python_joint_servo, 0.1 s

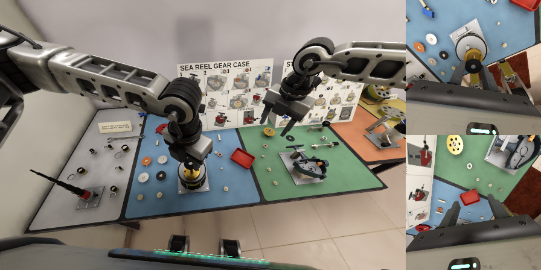R joints 101 47 -103 105 -84 83 -81, 439 -203 982, 0 0 -100, -68 -73 0, 64. L joints 96 27 -101 125 -90 80 -112, 303 55 956, 0 0 -100, -50 -87 0, 37. Torso joints 434. Base. Head 4 50. Camera 117 5 1303, 64 5 -77, 7 -100 0
right.servo_j([1.757, 0.829, -1.802, 1.826, -1.473, 1.453, -1.416])
right.gripper.move(0.064)
left.servo_j([1.676, 0.467, -1.758, 2.188, -1.574, 1.403, -1.950])
left.gripper.move(0.037)
torso.move(0.434)
base.move(0.000, 0.000, 0.000)
head.move(0.071, 0.874)

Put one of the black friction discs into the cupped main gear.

left.servo_j([1.663, 0.465, -1.770, 2.185, -1.593, 1.395, -1.948])
left.gripper.move(0.027)
